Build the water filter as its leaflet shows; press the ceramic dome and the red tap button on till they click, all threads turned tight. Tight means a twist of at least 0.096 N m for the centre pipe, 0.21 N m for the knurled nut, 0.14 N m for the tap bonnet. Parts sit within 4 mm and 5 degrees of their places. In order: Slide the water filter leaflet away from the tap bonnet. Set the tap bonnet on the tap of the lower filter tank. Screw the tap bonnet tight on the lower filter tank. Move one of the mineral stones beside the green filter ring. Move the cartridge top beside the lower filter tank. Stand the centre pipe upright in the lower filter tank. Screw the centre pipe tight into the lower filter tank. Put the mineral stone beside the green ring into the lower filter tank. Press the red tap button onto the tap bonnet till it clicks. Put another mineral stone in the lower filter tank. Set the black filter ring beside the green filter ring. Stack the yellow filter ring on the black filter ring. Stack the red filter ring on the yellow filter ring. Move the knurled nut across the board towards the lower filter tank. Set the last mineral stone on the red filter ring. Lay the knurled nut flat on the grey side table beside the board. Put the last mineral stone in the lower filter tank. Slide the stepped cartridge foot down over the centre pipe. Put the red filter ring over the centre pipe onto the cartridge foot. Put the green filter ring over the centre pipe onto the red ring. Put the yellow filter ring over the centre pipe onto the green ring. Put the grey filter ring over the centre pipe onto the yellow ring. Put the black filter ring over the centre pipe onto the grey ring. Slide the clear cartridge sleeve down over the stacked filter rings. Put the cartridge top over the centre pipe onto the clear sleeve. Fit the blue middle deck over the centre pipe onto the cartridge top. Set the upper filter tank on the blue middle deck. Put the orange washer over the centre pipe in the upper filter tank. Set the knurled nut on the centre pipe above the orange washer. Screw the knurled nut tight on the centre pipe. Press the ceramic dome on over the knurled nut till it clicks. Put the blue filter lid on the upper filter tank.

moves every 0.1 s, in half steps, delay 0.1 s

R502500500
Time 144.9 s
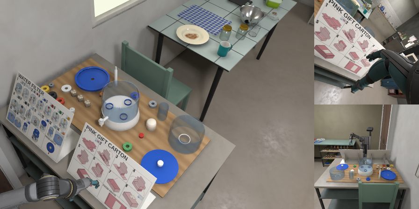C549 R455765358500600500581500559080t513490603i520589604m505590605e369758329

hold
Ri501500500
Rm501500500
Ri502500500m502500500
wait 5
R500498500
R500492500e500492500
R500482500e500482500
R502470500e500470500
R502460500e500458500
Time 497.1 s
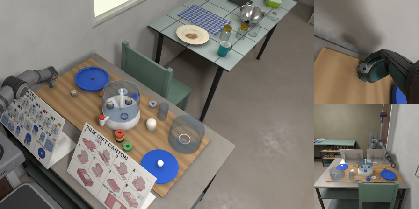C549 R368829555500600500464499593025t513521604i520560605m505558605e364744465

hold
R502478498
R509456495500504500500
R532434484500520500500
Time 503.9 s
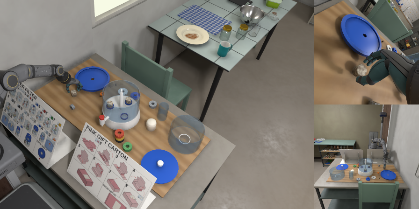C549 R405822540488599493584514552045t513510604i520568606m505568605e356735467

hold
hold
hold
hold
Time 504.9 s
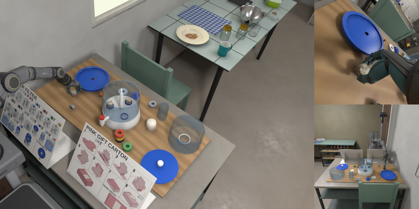C549 R405825540488599493584514552034t513516604i520562605m505563605e356738467

Rt500499500i500498500m500495500
Ri500501500m500495500
Rt500503500i500498500m500499500
Rt501511498i499495499m500499499
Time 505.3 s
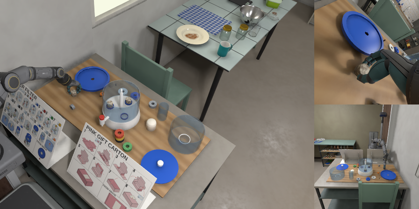C549 R405825540488599493584514552031t513516604i520560605m505559605e356738467

Rt501512498m500499499
Rt500509498
Rt500509499m500496499
Rt501511498i499494499m500495498
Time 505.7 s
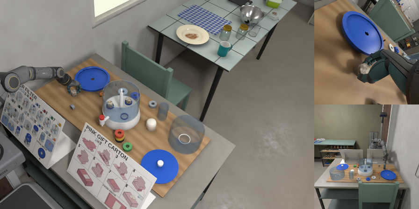C549 R405825540488599493584514552028t513518604i520559605m505559605e356738467

hold
Rt501512497i499493498m500494498
Rt501513497
R502496498
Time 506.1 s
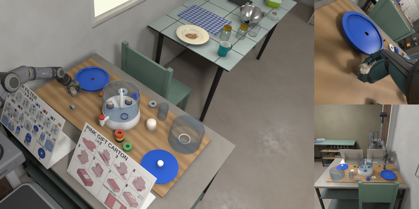C549 R405825540488599493584514552028t512518604i520559605m506559605e356738467

R505480493
R512460486i500493499
R531438470
R551422452
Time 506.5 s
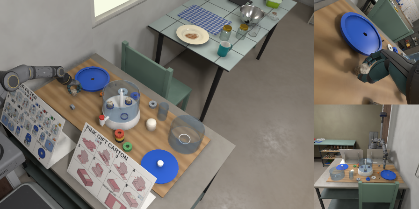C549 R406822539488599493584514552028t512518604i520559605m506559605e356736467

R569412433500502502500
R579404422t502515497i498492498m499493498
R583402418t502516496i498491498m499492498
R585400415
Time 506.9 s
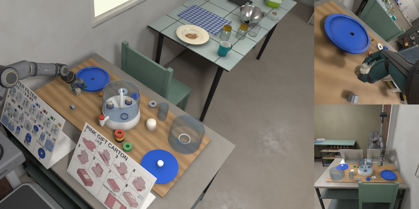C549 R414811531488599493585514551027t512519604i521559605m505559605e360724461

R585400415
R585400415500500502500
R585400415
R587400417
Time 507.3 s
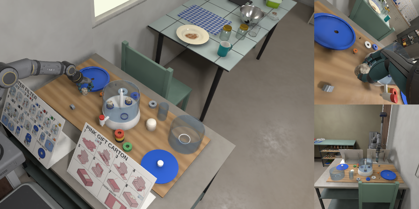C549 R429794517487599494585514551027t513519604i520559605m505558605e365712452

R587402415
R588408413502500500500
R594424408
R601442401
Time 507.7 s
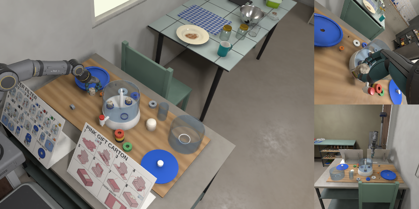C549 R442779503487599494585514551027t513519604i520559605m505558605e370705442

R607464397500500502500
R608482393
R610498392
R608512395502500502500
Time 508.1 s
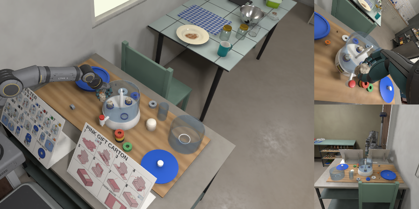C549 R458773487486599494584515552027t513519604i520559605m505558605e378705435

R597544404
R585576417
R567610436
R552626449
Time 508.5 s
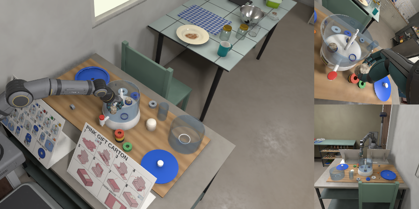C549 R473780473485599495584515552027t513519604i520559605m505558605e388712429

R538626463
R529614470
R520592480
R512570486
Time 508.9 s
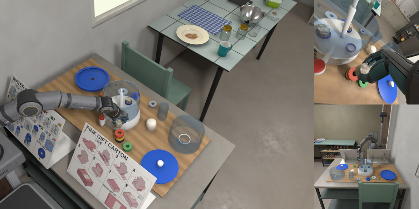C549 R479799466485599495584515552027t513519604i520559605m505558605e395722427

R507542493
hold
hold
R500502500
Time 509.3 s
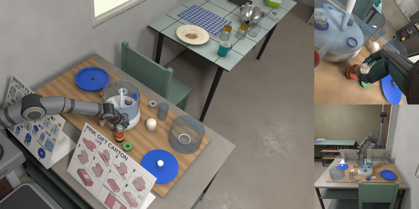C549 R481806465485599495584515552027t513519604i520559605m505558605e398728426

hold
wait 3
R498498500
Rt500516496
hold
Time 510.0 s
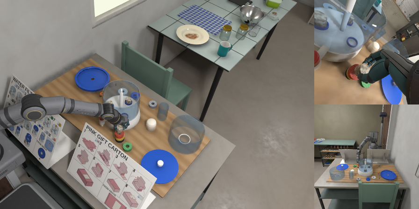C549 R480806465486599495584515552027t513519604i520559605m505558605e398728427

R498498502
hold
hold
R500498500
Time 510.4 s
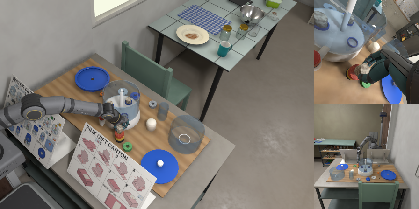C549 R480806466486599495584515552027t512519604i520558605m505559605e398728427

hold
R502502498
R502510498502498502500
R502518498
R502518500
R500516500t502516497
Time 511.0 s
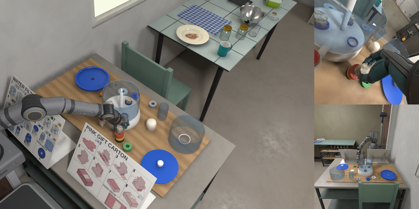C549 R480808465485599496584515552027t512519604i520558605m505559605e398729426

R500514502
R500510500
hold
hold
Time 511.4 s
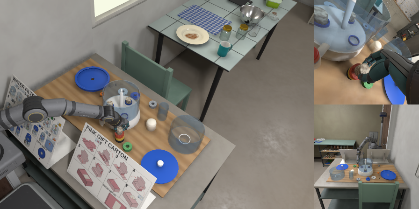C549 R481810465485599496584515553027t512519605i520558605m505558605e399730426

R500502500500502500500t502512497i499493498m500494498
R500502500500504500500t501504499i500498499m500498499
Rt500499500i500501500m500501500
R500498500i500502500m500502500
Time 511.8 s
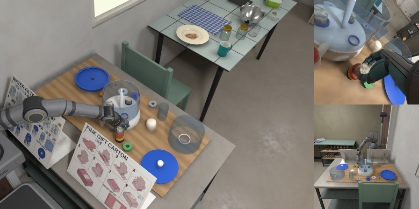C549 R481810465485599496584515552027t512518605i520558605m505558605e399731426

R500480500500500500500t500499500i500502500m500502500
R498458498500496500500t500498500i500503500m500503500
R483430494498492500500t500495500i500506500m500505500
R464412486498486498500t500494500i500507500m500507500
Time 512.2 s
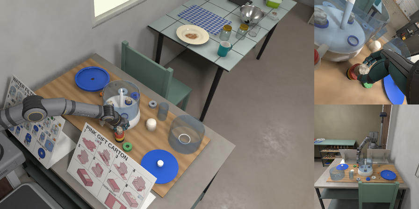C549 R481808465485599496584515552032t512516605i520561605m505561605e399729426

R437402475496478496500
R418398467495472493500t501498500
R403398465493468493500
R397396466493464491500
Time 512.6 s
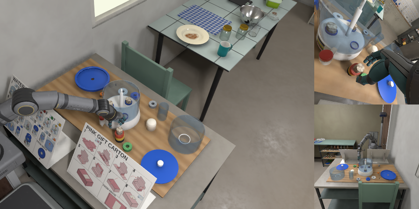C549 R473794462487599493579514559044t512510605i520568605m505567605e392714422

R398394470493464491500
R398394472495462491500
R396396476495460491500
R391404479495456489500
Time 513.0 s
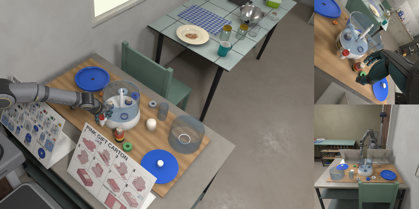C549 R460780458494599489569512571045t513510605i520568605m505568605e378697415

R377430484494446487500
R366458492494438483500
R358482505496428480500
R357494519497422478500
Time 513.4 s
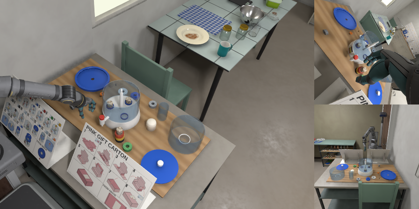C549 R440766455506599486547510588045t513510605i520568605m505568605e361687409

R364504538501418476500
R376514557503416475500
R395528579507416475500
R413542595509418477500
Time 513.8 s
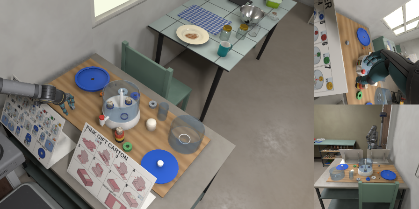C549 R419766460524597491508507599045t513510605i520568605m505568605e345684408

R432550609512420480500
R448554619512424482500
R464552625512428484500
R475550632514434486500
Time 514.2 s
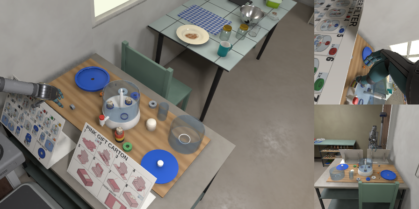C549 R407772476535593509466504594045t513510605i520568605m505568605e349685410

R487552632515440488500
R495560627515446490500
R502582604513456492500
R505606578509468493500
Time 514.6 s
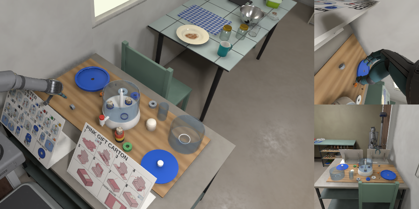C549 R404781497535589527436501577045t513510605i520568605m505568605e366691417

R506626554507480495500
R504636538504486498500
R503630526504490498500
R502616518e574592513
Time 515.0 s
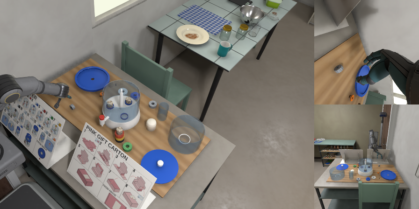C549 R405798508533587536426500567045t513510605i520568605m505568605e382703425

R501592510e562580499
R500568504e549564492
R502540502e531542490
hold
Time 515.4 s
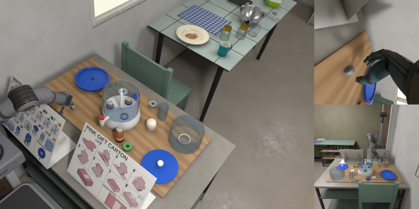C549 R405813510533587538424500565045t513510605i520568605m505568605e392716426

hold
hold
hold
hold
Re493494511
